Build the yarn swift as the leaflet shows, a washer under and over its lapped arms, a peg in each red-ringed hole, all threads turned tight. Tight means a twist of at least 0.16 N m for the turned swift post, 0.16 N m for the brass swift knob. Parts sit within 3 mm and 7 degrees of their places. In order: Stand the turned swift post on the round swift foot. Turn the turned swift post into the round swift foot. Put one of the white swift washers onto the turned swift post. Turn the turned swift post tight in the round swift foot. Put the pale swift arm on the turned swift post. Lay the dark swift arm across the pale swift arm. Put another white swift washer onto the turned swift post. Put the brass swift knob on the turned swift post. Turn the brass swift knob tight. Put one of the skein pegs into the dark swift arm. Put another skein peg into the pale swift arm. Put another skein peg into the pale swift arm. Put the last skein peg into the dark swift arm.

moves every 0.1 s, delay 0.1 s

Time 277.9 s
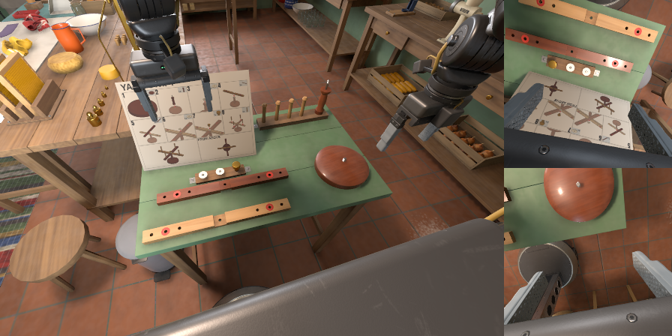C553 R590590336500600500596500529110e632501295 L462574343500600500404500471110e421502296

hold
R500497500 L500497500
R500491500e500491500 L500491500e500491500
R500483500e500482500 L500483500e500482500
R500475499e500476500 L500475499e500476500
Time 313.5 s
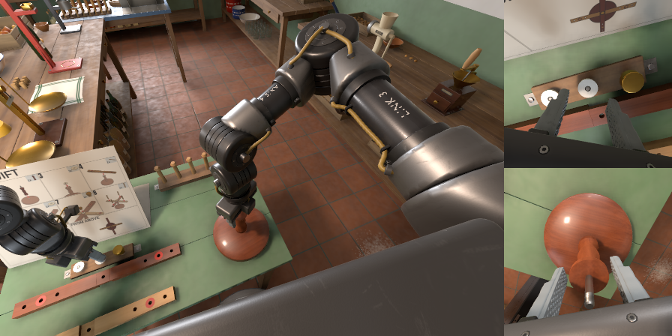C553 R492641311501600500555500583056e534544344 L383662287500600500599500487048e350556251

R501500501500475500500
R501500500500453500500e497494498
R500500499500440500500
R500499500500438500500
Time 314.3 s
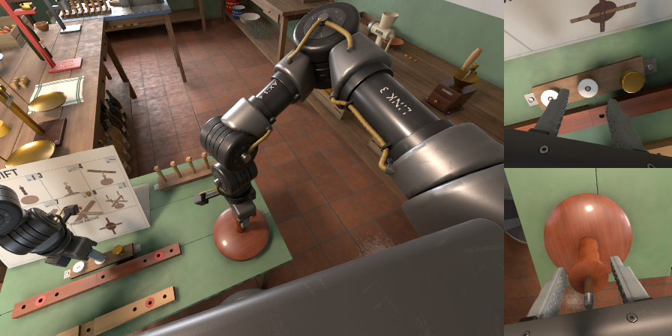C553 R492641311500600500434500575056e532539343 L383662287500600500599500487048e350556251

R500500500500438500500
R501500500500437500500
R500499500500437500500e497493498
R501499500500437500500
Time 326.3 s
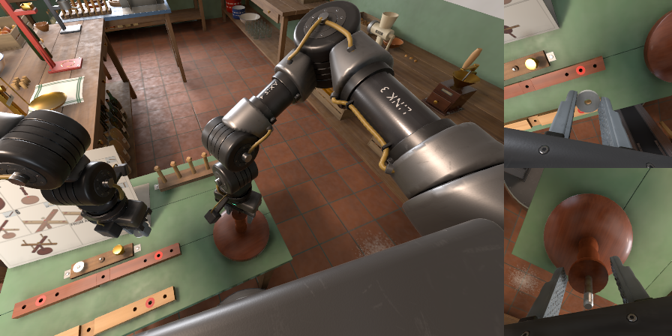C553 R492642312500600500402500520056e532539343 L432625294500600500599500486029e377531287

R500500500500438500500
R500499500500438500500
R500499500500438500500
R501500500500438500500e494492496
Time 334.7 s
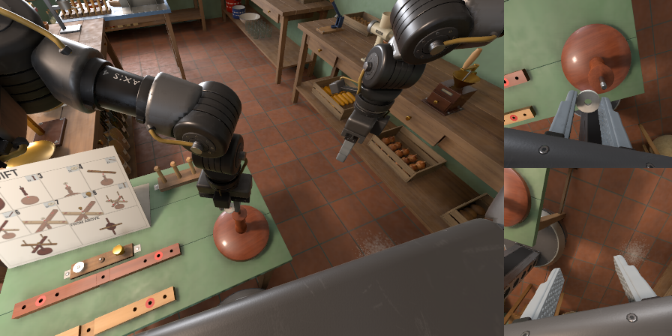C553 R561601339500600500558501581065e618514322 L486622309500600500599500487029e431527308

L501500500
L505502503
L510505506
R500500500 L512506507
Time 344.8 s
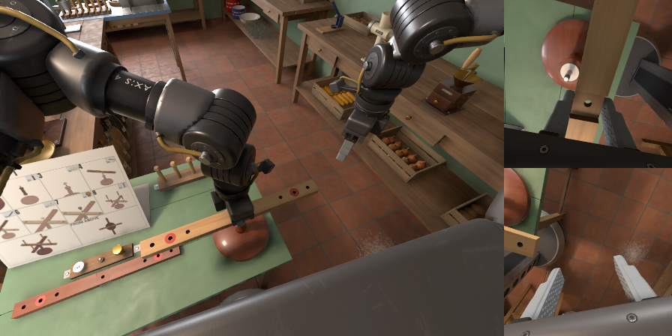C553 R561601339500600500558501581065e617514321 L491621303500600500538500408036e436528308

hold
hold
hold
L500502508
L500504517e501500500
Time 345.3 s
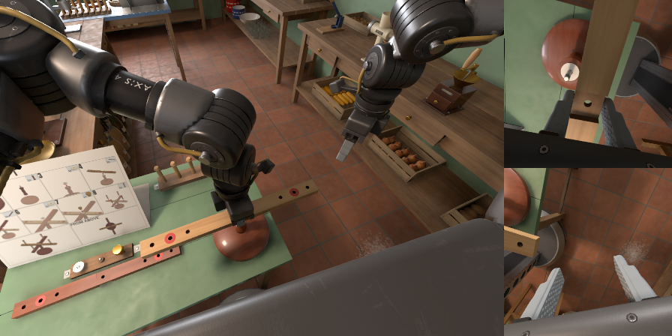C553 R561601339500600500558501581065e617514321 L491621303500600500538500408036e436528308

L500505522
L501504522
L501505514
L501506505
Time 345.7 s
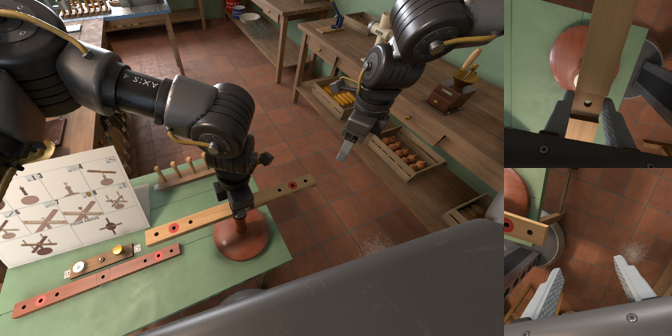C553 R561601339500600500558501581065e617514321 L492624311500600500538500408036e436529308

L500507500
L499508499
L499506499
hold
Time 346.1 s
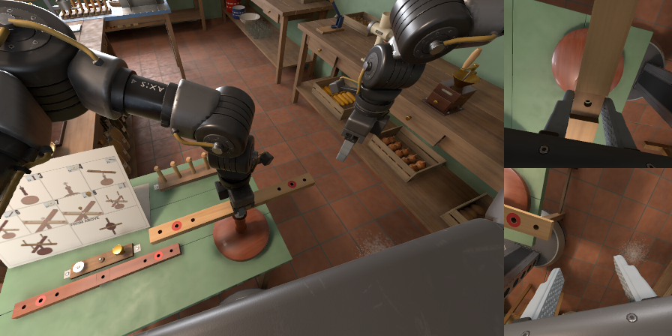C553 R561601339500600500558501581065e617514322 L492627312500600500538500408036e436532309

hold
hold
L501505501
L502512502
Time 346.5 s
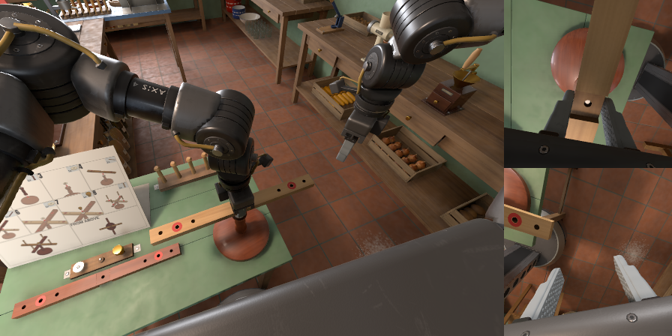C553 R561601339500600500558501581065e617514322 L492628312500600500538500408036e437532309

L501518502
L501518501501500500500
L501511501
L501505501501500500516
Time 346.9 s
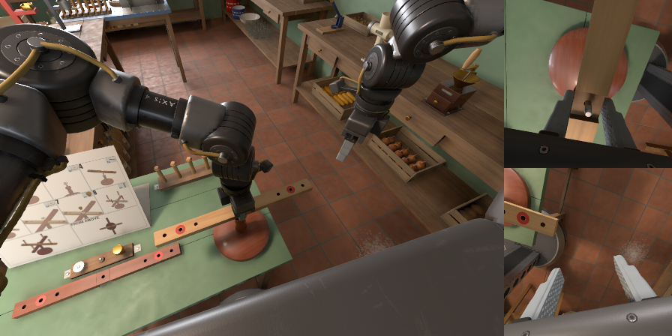C553 R562601339500600500558500581065e618514322 L492635312500600500538500408036e438537310

hold
hold
L500500500
L500498500
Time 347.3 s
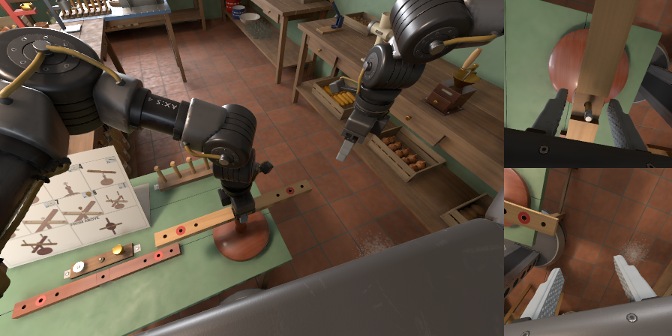C553 R561601339500600500558501581065e617514321 L492635312500600501538501408052e438537310

L499491499
L499483499
L500478500
L499477499
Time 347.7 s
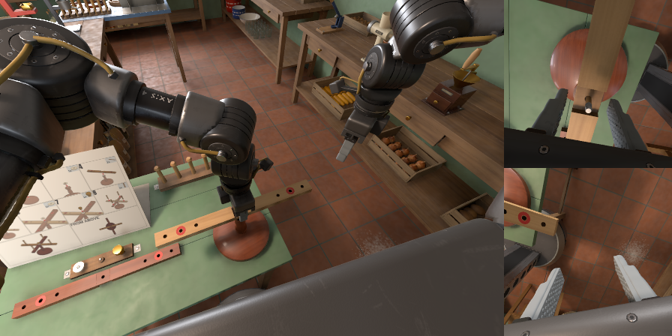C553 R561601339500600500558501581065e617514322 L492629312500600501538501408052e437533310

L489477496
L476478492
L459484486
L446492481
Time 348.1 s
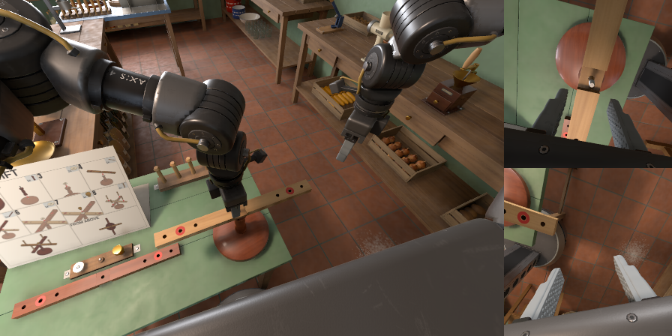C553 R561601339499600500558501581065e617514321 L483621309500600501538501408052e427527307

L439499478e443494488
L438504478e442498485
L439508478e442504483
L439511478e441507479
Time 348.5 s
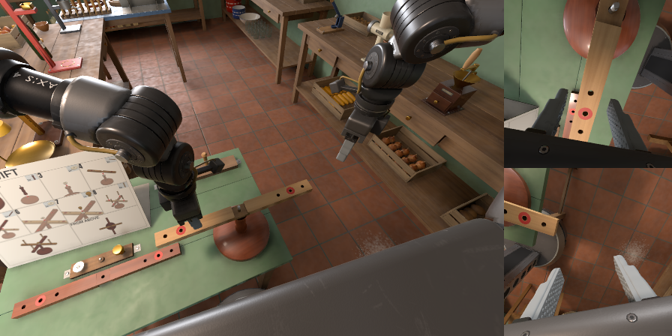C553 R561600339500600500558501581065e618514322 L459622300500600501538501408052e404526302

L439513478
L440514479499500500497
L440516479
L441518479
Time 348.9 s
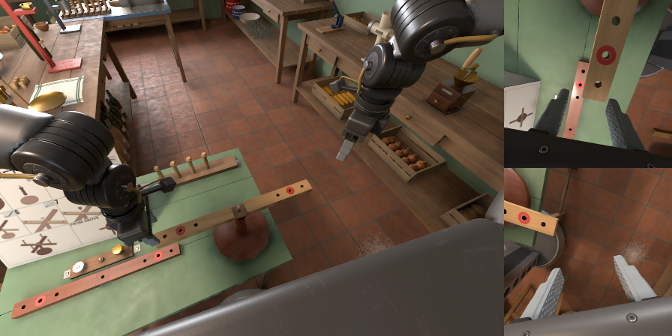C553 R561600339500600500558501581065e618514321 L435627292501600500538500408049e380531289

L441520478e447519454
L442521479
L443524480
L444527480
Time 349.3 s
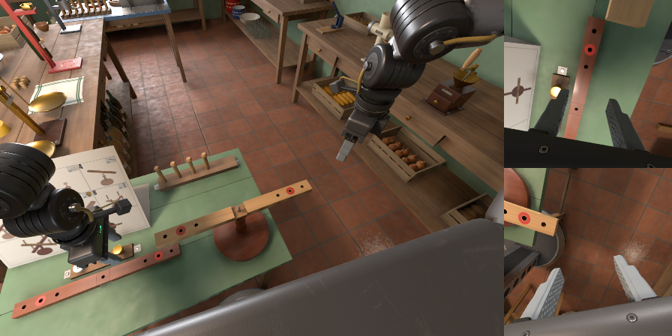C553 R561601339500600500558501581065e617514322 L411636283501600500538500408049e359540268

L445530480
L448533481
L453538484e481522451
L460542486e487525460
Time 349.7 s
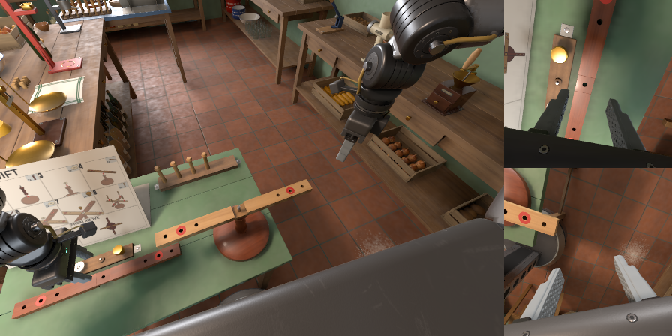C553 R562601339500600500558501581065e618514322 L390650276501600500538500408049e347551245

L472540490e493526473
L485532495
L494518498
L499507500
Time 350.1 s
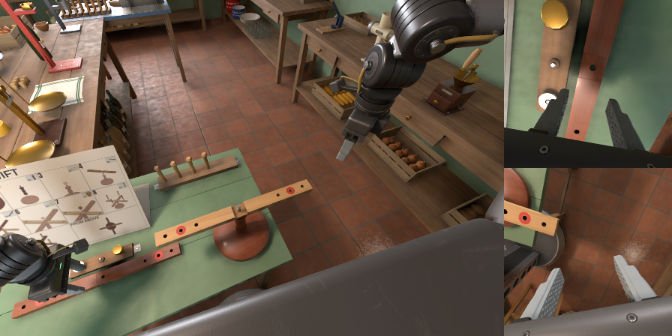C553 R562600339500600500558500581065e618514321 L382663272500600500538500408049e346559238

hold
hold
hold
hold
hold
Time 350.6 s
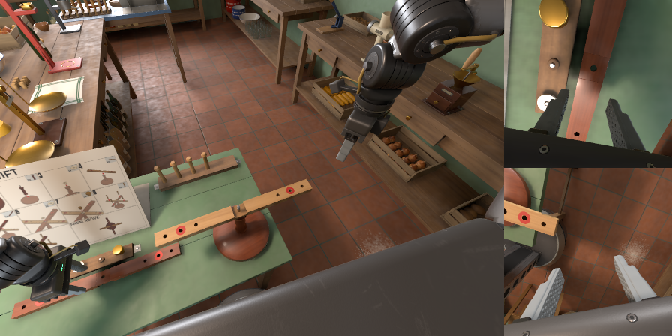C553 R561600339500600500558501581065e618514322 L382663273500600500538500408049e346559238

L501499500
hold
hold
hold
L500510499
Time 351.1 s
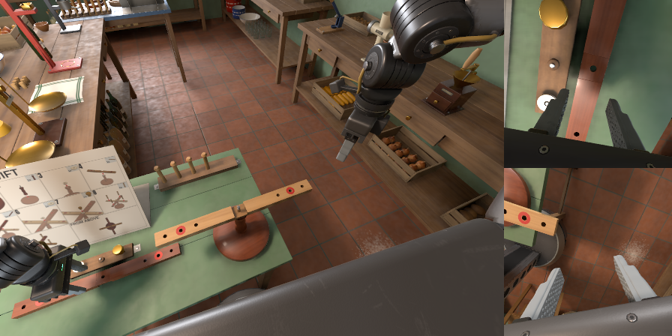C553 R561600339500600500558501581065e617514322 L382663273500600500538500408049e345559238

L499519497
L499521497
L499518499
L500516500
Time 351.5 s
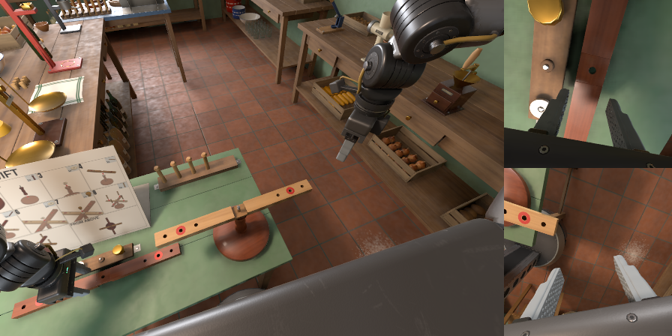C553 R561600339500600500558501581065e618514321 L382670272500600500538500408049e346563239

L501515500
L500510500
L500504500501500500476
hold
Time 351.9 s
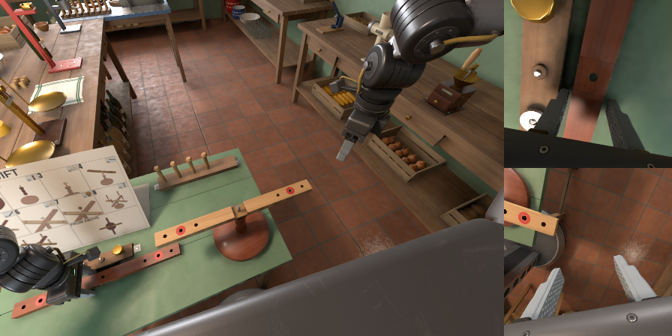C553 R561600339500600500558501581065e617514321 L382675272500600500538500408049e347566240

hold
hold
hold
hold
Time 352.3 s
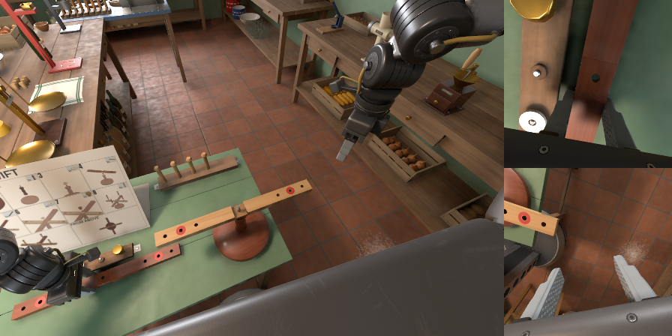C553 R561600339500600500558501581065e617514321 L382675272500600501538501408035e347566239

L500498500
L500489500
L501478500
L503469501500499500500
L506463504500497500500
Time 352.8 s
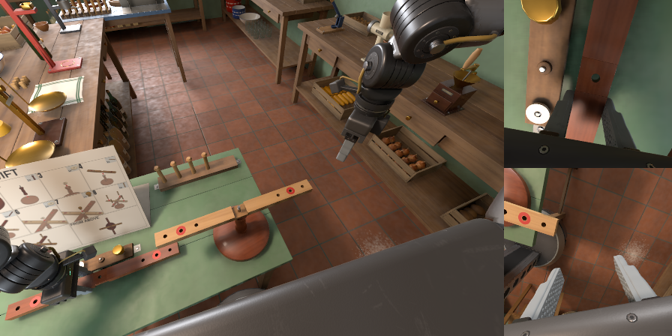C553 R562600339500600500558500581065e618514321 L383668272500600501538501408035e346562238

L514456510500494500500e501476511
L524450515499491500500e504473524
L534450521499487500500e511473539
Re500500500 L541455524499484500500e517474547
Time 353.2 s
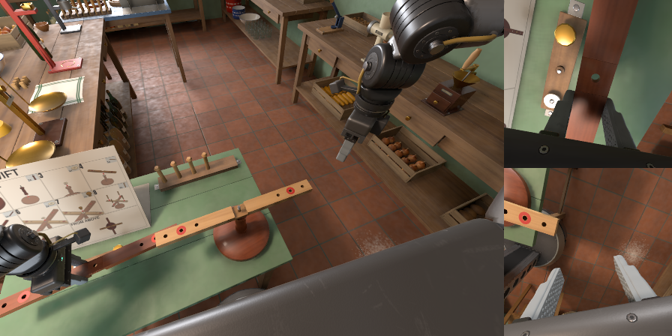C553 R562600339500600500558500581065e618514322 L391649278500600501550501413035e348552246

L546460526500482500500e523473554
L550464526500481500500e529473557
L553469524500480499500e540465559
L556471524500479499500e546463557
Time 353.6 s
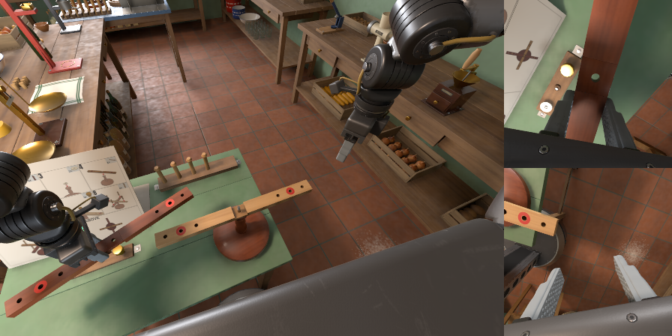C553 R562601339500600500558500581065e618514322 L410634288499600501571501430035e359540269

L558474523500478499500e550468552
L559477522500478499500
L560479520500477500500
L560481518500477500500
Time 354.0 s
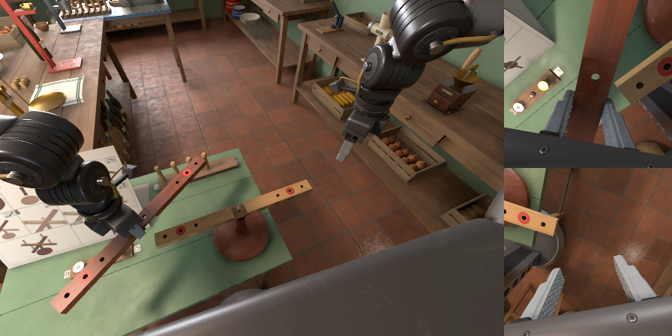C553 R561601339500600500558500581065e617514321 L434625297499600500590501456035e380529289

L562483516500477499500
L563485514501477499500e559486527
L564488512501477500500e561488524
L565490510501477500500e563491520
